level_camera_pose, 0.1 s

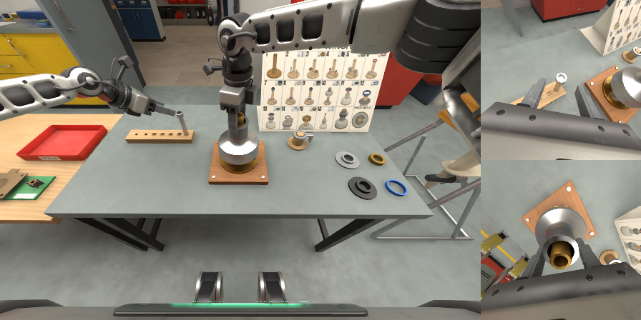R -7 291 383, 0 100 0, 34 0 94, 58. L -254 303 482, 48 67 57, 76 0 -65, 58. Base. Head 0 50. Camera 470, 0 77 64, 100 0 0
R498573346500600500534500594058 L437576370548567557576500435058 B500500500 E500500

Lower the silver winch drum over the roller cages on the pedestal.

R498579345500600500534500594047
